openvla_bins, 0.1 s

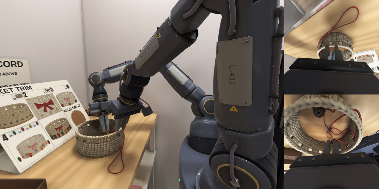R -160 152 620, 22 96 -17, 84 -10 53, 7. L -85 125 551, -30 82 48, -73 13 -68, 19. Base. Camera 347, 1 -98 -20

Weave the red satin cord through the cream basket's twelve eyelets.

128 129 127 128 104 123 0 131 133 130 128 113 125 44 128 128 128
